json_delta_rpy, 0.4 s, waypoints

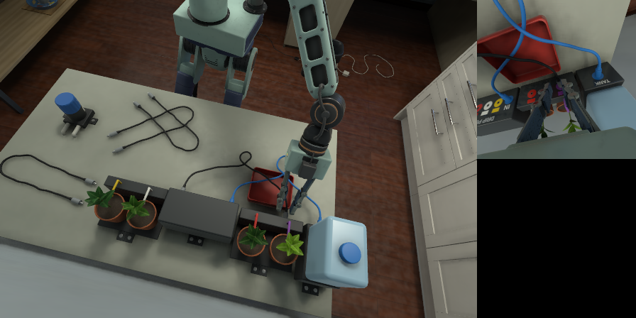R 550 476 75, 51 6 -86, -12 99 0, 24. Base. Camera 790 371 703, -45 -10 -89, -37 93 8

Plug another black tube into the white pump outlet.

{"arm": {"position": {"x": -44.4, "y": -122.2, "z": 19.8}, "rotation": {"roll": 0.0, "pitch": 0.2, "yaw": -23.9}}}
